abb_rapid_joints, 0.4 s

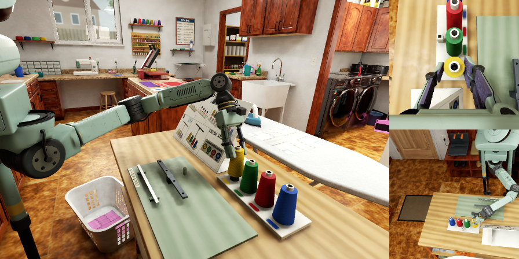R joints -38 96 72 78 66 88 45, 810 -127 123, 0 -50 -87, -100 -2 0, 43. Torso joints 618. Base. Camera 383 -638 448, 42 83 -36, 89 -45 2
MoveAbsJ [-38.0,95.7,72.4,77.9,66.1,87.6,44.8], vmax, fine, tool0;
g_MoveTo 43.0;
Set_torso [617.7];
Set_base [0.0,0.0,0.0];

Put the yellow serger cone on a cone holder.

MoveAbsJ [-38.5,94.3,73.4,79.2,67.0,86.4,44.9], vmax, fine, tool0;
g_MoveTo 33.8;
Set_base [-0.2,0.1,0.0];
